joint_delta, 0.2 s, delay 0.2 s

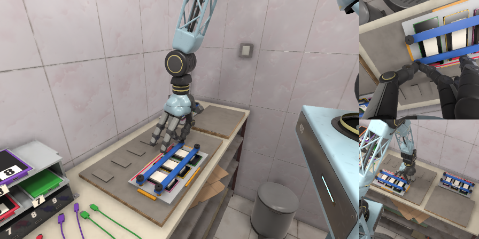R joints 26 33 8 128 -13 20 -68, 529 -161 78, -1 0 -100, 48 88 0, 0, tips 0 -13 176, 30 104 172, 0 9 179, -30 108 170. Torso joints 480. Camera 309 418 447, 33 -84 -43, -93 -37 1

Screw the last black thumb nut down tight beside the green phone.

R388501368497714498829501t500511496i500495502m500484493r500497501
